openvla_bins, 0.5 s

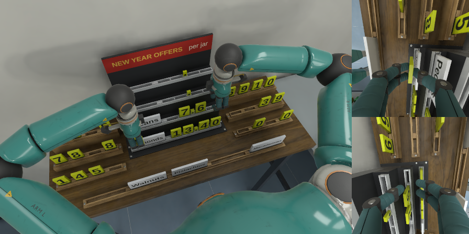R 141 -59 809, 1 42 91, 28 87 -40, 24, tips 0 -21 146, 12 19 147, -12 19 146. L -132 75 763, 2 51 86, -29 -82 50, 3, tips 0 11 145, 12 -8 146, -12 -9 146. Base. Camera 803, -4 -55 -83

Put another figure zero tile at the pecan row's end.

216 150 134 108 128 123 47 128 128 128 128 128 128 128 128 128 187 81 133 136 126 130 0 128 128 128 128 128 128 128 128 128 128 128 128
